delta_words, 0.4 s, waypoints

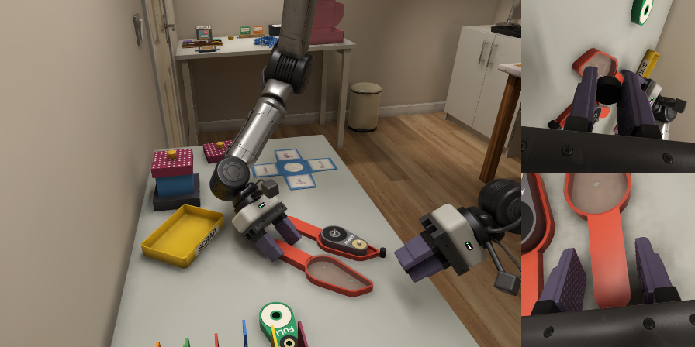R 30 494 590, 62 60 -51, -63 0 -77, 49. L 227 434 464, -82 57 -8, -58 -82 0, 22. Base. Camera 519, -2 49 87, 100 3 0

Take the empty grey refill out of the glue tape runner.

R up 20 tipaway 0 L right 0 close 22 B500500500
